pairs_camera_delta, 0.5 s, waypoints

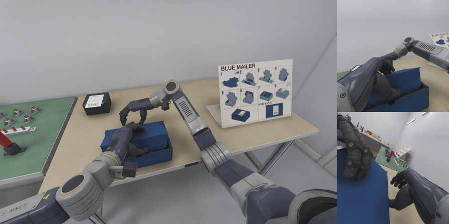R -162 54 613, -39 83 39, -92 -32 -24, 45, tips 13 16 125, 21 77 126, 4 77 126, -12 77 122, -27 79 109. L -90 95 493, 47 17 86, 21 93 -30, 54, tips 14 -11 125, 21 -79 125, 4 -80 125, -12 -83 122, -27 -82 109. Base. Camera 1362, 0 -78 -62

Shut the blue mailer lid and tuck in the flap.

R: position x=+0 y=+1 z=+0 rotation rx=-0.1 ry=+0.1 rz=+0.1 grip=-1 thumb thumb_x=+4 thumb_y=+1 thumb_z=+0 index index_x=+0 index_y=+0 index_z=+0 middle middle_x=+0 middle_y=+0 middle_z=+0 ring ring_x=+0 ring_y=+0 ring_z=+0 little little_x=-1 little_y=+0 little_z=+0 | L: position x=+1 y=+6 z=+3 rotation rx=+0.2 ry=-0.2 rz=+0.0 grip=-20 thumb thumb_x=+2 thumb_y=-9 thumb_z=-1 index index_x=+0 index_y=+3 index_z=+0 middle middle_x=+0 middle_y=+3 middle_z=-1 ring ring_x=-1 ring_y=+1 ring_z=+0 little little_x=+0 little_y=+2 little_z=+0 | base forward=+0 left=+0 turn_left=+0.0
